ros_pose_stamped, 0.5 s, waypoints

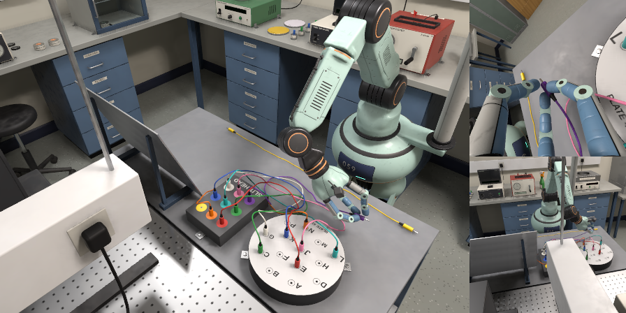R 422 183 82, -20 69 -69, 35 -61 -71, 14, tips 0 -23 146, 11 0 143, -11 1 143. Base. Camera 1043 399 766, -53 -57 -63, -70 71 -4
pose: {position: {x: 0.4215, y: 0.1828, z: 0.0819}, orientation: {x: -0.897, y: -0.205, z: 0.020, w: 0.391}}
gripper: {position: 0.0135}
thumb: {thumb_x: 0.0000, thumb_y: -0.0228, thumb_z: 0.1463}
index: {index_x: 0.0109, index_y: 0.0000, index_z: 0.1432}
middle: {middle_x: -0.0105, middle_y: 0.0008, middle_z: 0.1434}
base: {forward: 0.0000, left: 0.0000, turn_left: 0.000}

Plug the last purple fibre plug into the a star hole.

pose: {position: {x: 0.5015, y: 0.1787, z: 0.1192}, orientation: {x: -0.910, y: -0.372, z: -0.060, w: 0.173}}
gripper: {position: 0.0000}
thumb: {thumb_x: 0.0000, thumb_y: -0.0225, thumb_z: 0.1462}
index: {index_x: -0.0042, index_y: -0.0011, index_z: 0.1360}
middle: {middle_x: 0.0054, middle_y: -0.0014, middle_z: 0.1353}
base: {forward: 0.0001, left: 0.0000, turn_left: 0.000}
